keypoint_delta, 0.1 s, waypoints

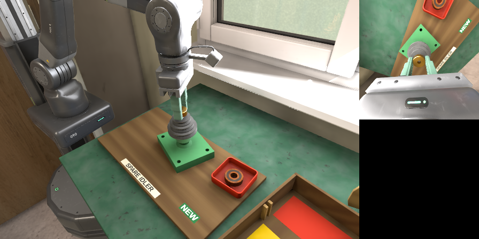R -28 334 477, 0 100 0, -30 0 -95, 32. Camera 482, -5 60 79, 100 9 0

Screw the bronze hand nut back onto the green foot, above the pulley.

R500500499503500511497500490
